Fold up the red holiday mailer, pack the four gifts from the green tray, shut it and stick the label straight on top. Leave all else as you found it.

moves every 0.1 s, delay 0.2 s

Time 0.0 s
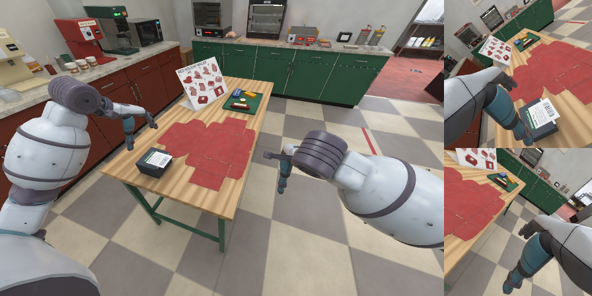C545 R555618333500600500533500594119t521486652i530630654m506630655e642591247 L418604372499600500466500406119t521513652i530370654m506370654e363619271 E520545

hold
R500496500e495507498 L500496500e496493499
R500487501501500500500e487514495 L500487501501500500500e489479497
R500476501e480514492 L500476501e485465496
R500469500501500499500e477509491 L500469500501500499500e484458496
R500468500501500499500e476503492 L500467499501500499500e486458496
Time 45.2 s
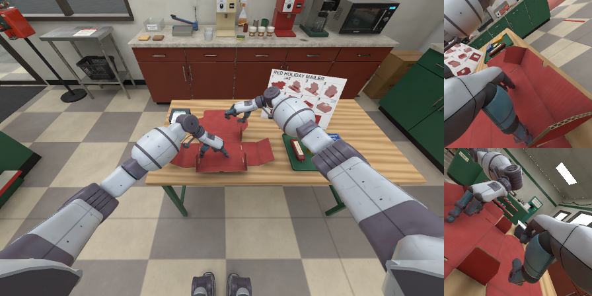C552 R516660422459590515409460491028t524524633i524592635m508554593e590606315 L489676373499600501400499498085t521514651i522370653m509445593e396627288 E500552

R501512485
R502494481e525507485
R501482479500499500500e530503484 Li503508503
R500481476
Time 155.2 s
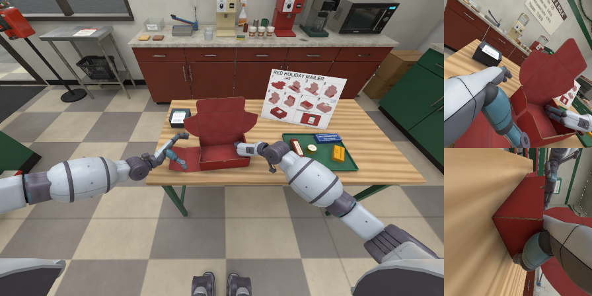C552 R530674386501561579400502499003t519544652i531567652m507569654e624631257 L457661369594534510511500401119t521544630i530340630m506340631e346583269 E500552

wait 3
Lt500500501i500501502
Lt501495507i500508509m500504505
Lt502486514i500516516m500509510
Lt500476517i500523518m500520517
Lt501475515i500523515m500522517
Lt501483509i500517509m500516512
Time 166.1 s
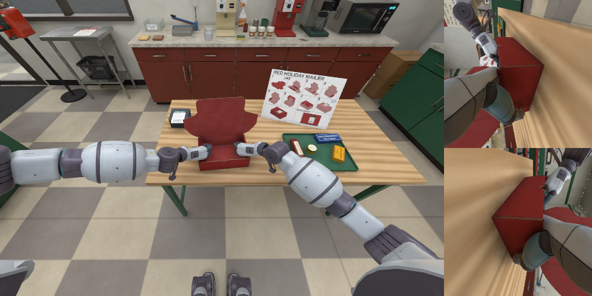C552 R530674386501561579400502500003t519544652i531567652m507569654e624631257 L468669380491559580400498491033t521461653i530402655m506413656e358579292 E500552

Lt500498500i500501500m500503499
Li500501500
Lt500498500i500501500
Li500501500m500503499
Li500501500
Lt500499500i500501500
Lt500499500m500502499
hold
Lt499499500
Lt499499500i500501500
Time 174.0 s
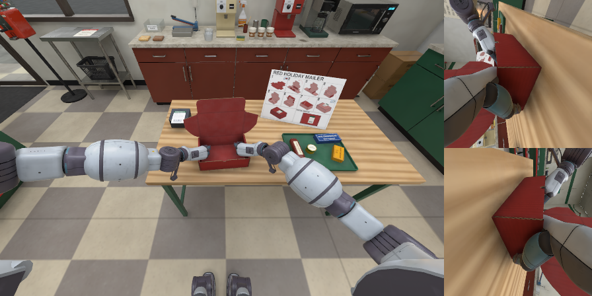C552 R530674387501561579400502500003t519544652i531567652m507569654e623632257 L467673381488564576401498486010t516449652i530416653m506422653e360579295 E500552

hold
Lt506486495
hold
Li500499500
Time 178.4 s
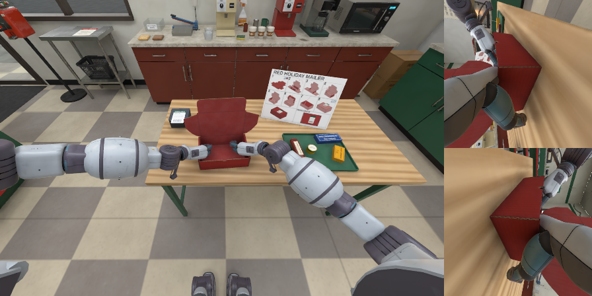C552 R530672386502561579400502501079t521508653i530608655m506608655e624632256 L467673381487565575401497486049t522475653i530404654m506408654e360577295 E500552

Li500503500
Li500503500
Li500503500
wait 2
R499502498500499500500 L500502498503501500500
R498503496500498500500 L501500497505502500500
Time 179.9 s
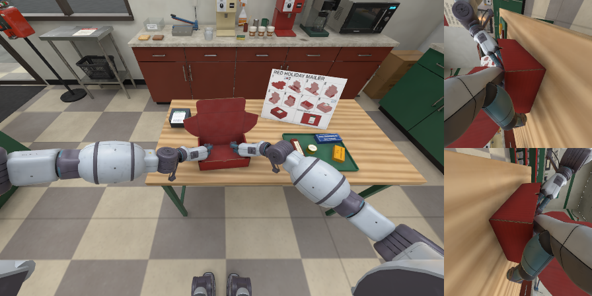C553 R530667383497562579400502495079t521508653i530608655m506608655e629627257 L469664377492562578400499491046t522475653i530409654m506408654e356574291 E500552

R504449491484500502500 L496450489483499495500e489446502
R506449489482502503500 L492453488482496493500e490444500
R510450490482505505500 L489456489483493492500e490448495
R512458490482508506500 L487462488484491491500e489455490
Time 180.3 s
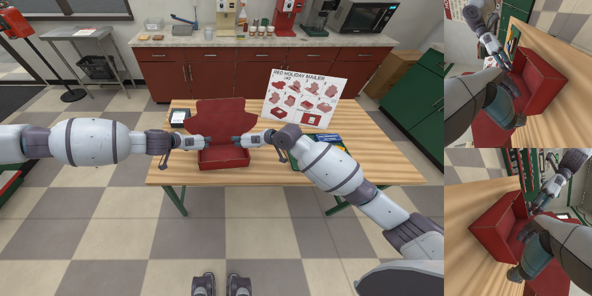C553 R532649378495576565400498494079t521508653i530608655m506608655e634618264 L467645373496577564401504489046t522475653i530409654m506408654e352554292 E500552

R515463490482509507500 L486465487484490490500
R516462491483510508500 L485463488485490490500
R520463491484511508500 L482462489486489489500
R525464491484511507500 L478461489487489489500e483477468
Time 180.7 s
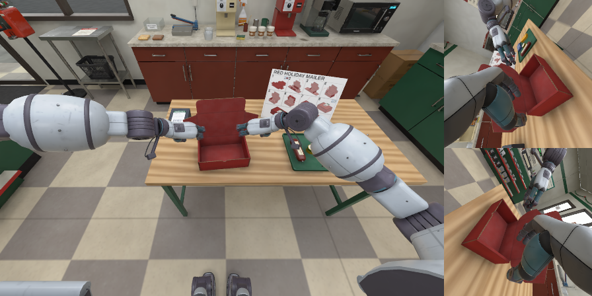C553 R537633373493588546401489507079t521508653i530608655m506608655e639611267 L462630367501589547404514475046t522475653i530409654m506408654e347538286 E500552

R534466493486511506500 L473459490489489487500e477492456
R543468496488510504500 L469457491492490486500e474504447
R550476499491509502500 L464458493495490485500e474511442
R554480502494508500500 L461457495497490485500
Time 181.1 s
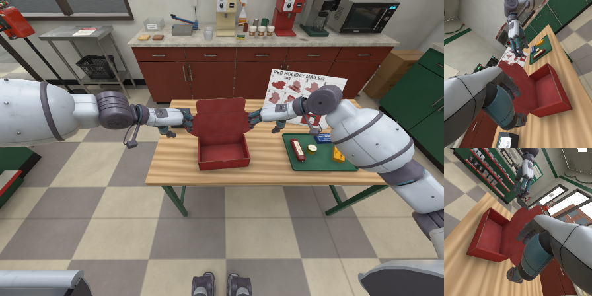C553 R550620370491595530404484524079t521508653i530608655m506608655e646603265 L452615363511593534412525459046t522475653i530409654m506408654e338533270 E500552

R556484504496507499500 L460458496498489485500
R556484505498507498500 L460457496499490486500
R556485504498507498500 L463461496500490487500
R555486504497507498500 L466465497500491488500
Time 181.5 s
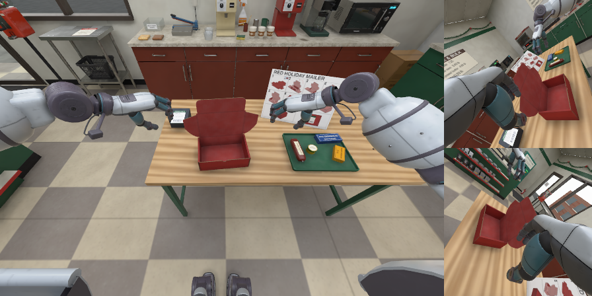C553 R572612371494597525407486535079t521508653i530608655m506608655e655592258 L437597360525591534426541447046t522475653i530409654m506408654e330538246 E500552

R556485504497507498500 L474474498500493490500
R556486505497507498500 L483483499500496493500
R556486505497507498500 L492493500
R556485505497507498500
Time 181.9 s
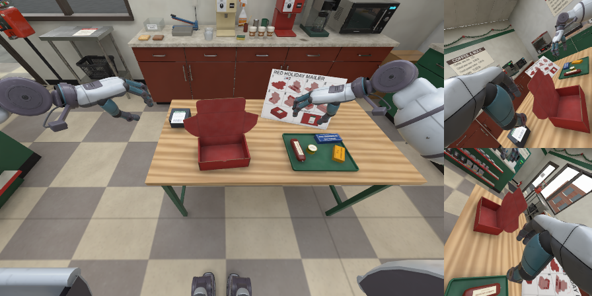C552 R595606372499598521411489544079t521508653i530608655m506608655e661583252 L427585359534586538438551440046t522475653i530409654m506408654e328542232 E500552

R556485505497507498500
R556485504498506498500
R555485504498506498500 L500500500
R555484504497507498500
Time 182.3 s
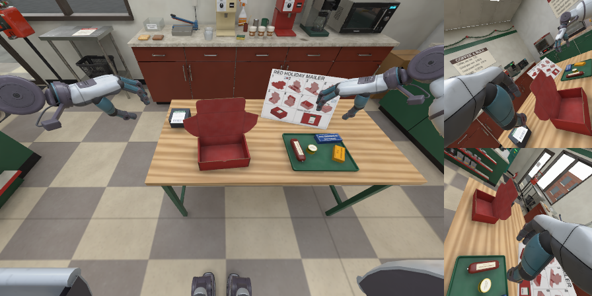C553 R617601374502598518415492552079t521508653i530608655m506608655e665576248 L426585359535586538438551440046t522475653i530409654m506408654e328542231 E500552

R555485504497507498500
R555486504497507497500
R553487504498507497500
R548488504498506498500
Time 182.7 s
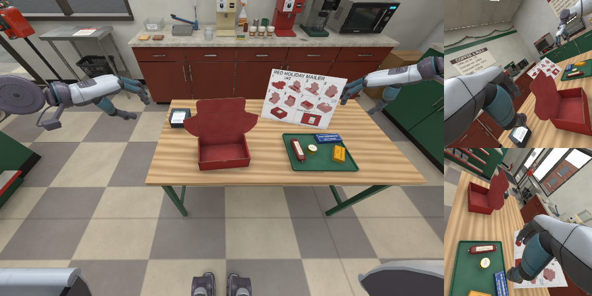C553 R640594375506599514420496560079t521508653i530608655m506608655e666571248 L426585359535586538438551440046t522475653i530409654m506408654e328542231 E500552

R536491503498505499500
R523494502
R511498501499501498500
hold
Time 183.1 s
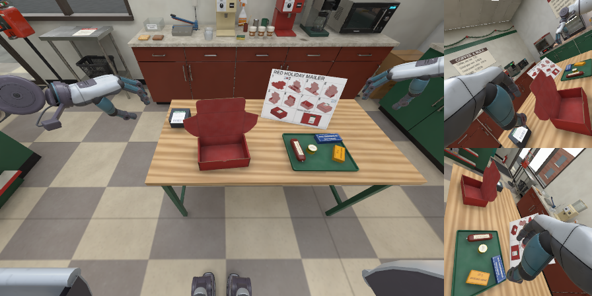C553 R655590376507599511424498565079t521508653i530608655m506608655e666569250 L426585359535586538438551440046t522475653i530409654m506408654e328542231 E500552

hold
hold
hold
R500500500
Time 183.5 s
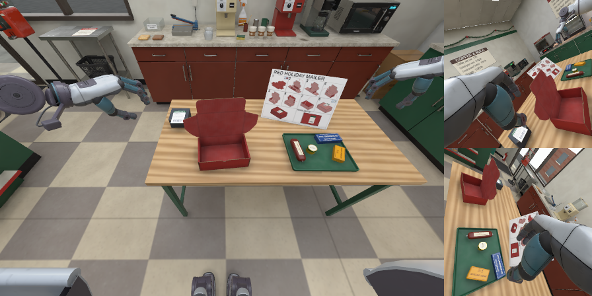C553 R656590376509599511424500566079t521508653i530608655m506608655e666568251 L426585359535586538438551440046t522475653i530409654m506408654e328542231 E500552

hold
R500499500 L500500500
L500499499
hold
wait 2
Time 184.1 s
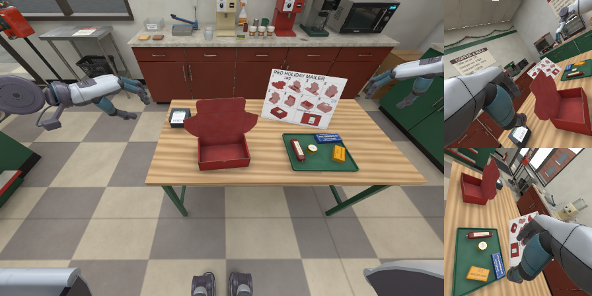C553 R656590376509599511424500566079t521508653i530608655m506608655e666568251 L426585359535586538438551440046t522475653i530409654m506408654e328542231 E500552

hold
B508499501
B523496502
B539493503
B548491503
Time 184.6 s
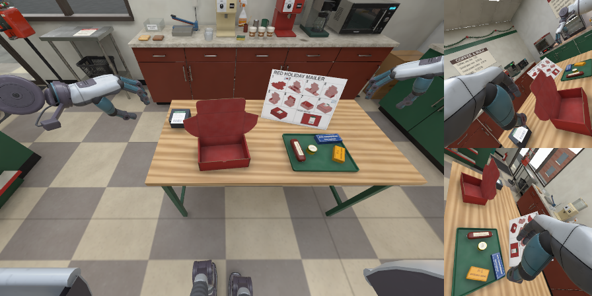C552 R656589377509599511424499566079t521508653i530608655m506608655e666568253 L426584359535586538438552440046t522475653i530409654m506408654e328542233 E500552

B547491503
L502502504499500500500 B537493503
B519497502
hold
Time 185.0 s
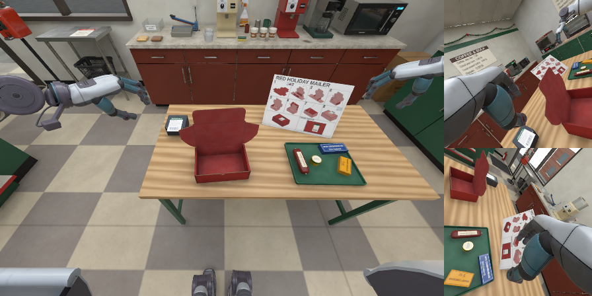C553 R656591376509599510424500566079t521508653i530608655m506608655e665568247 L426585358534586537438550439046t522475653i530409654m506408654e327541228 E500552

L496495489
hold
hold
hold
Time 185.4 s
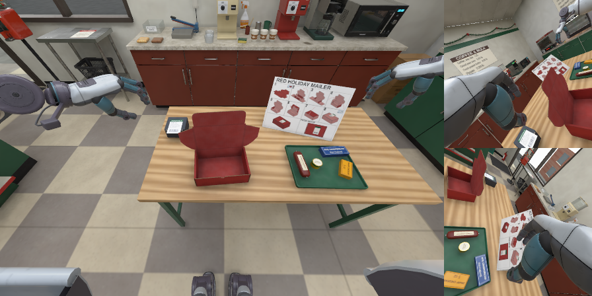C552 R656589377509599511424500566079t521508653i530608655m506608655e667568253 L426584359535586538439551440046t522475653i530409654m506408654e328542233 E500552

L502502505
R500499499
hold
hold
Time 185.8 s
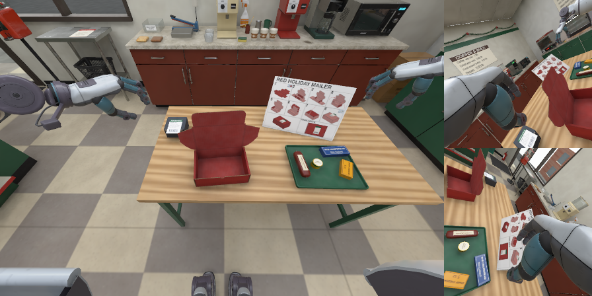C553 R656590376509599510424500566079t521508653i530608655m506608655e666568250 L426585359535586537438551440046t522475653i530409654m506408654e328542230 E500552

hold
R501507502500502500500t500497500i500503500m500504500
R501514502500504500500t500493500i500507500m500507500
R500526501500508500500t500493500i500507500m500507500
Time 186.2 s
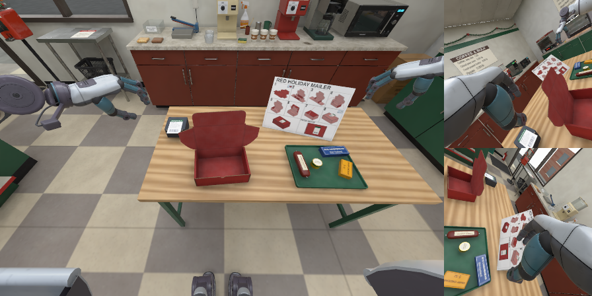C553 R656590376509599511425500566080t521508653i530608655m506608655e666568250 L426585359535586537439551440046t522475653i530409654m506408654e328542231 E500552

R499536501500512500500
R499546501500515500500 L500499499
R500551503501517500500
R500555503501518500500
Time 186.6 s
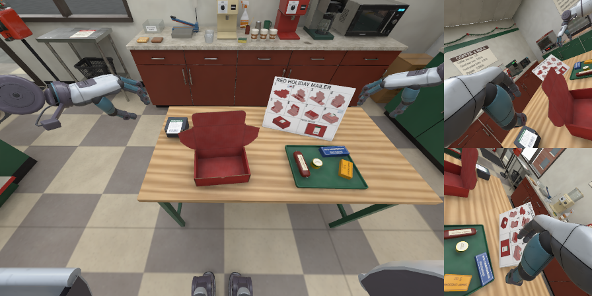C552 R656604377510599508436500577094t521501654i530615655m506615655e667570245 L426585359535586537439551440046t522475653i530409654m506408654e328542231 E500552

R500555503501518500500
R499555503501518500500
R500555503501518499500
R500555503500518499500
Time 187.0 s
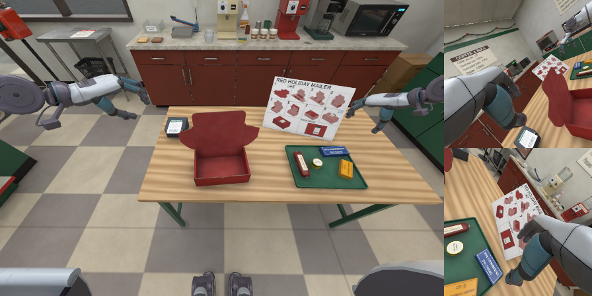C553 R656625378512599506457500590094t521501653i530615655m506615655e667574240 L426584359535586537439551440046t522475653i530409654m506408654e328542231 E500552

R500553503501517500500
R499551502501516500500
R500545502501514499500
R500533502500511499500
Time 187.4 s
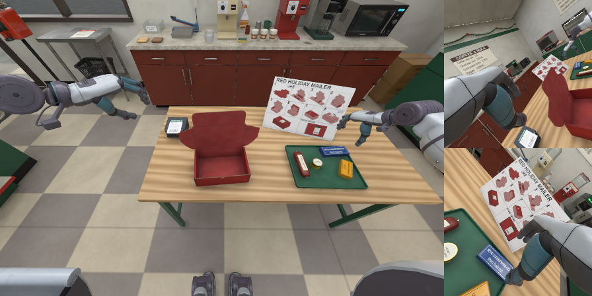C553 R656647378513599503480500598094t521501653i530615655m506615655e664582239 L426585359535586537439551440046t522475653i530409654m506408654e328542231 E500552

R500521501500507499500
R500509501
hold
hold
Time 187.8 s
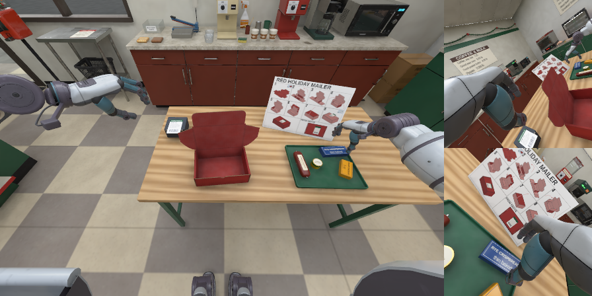C553 R656657379514599501490500600094t521501653i530615655m506615655e662588240 L426584359535586537439551440046t522475653i530409654m506408654e328542231 E500552

hold
R500505500500501500500t500502500i500498500m500497500
R499511501t500506500i500494500m500493500
R497521502500502500500t500509500i500491500m500490500e496509502
R497526503t500511500i500490500m500495500e494512503
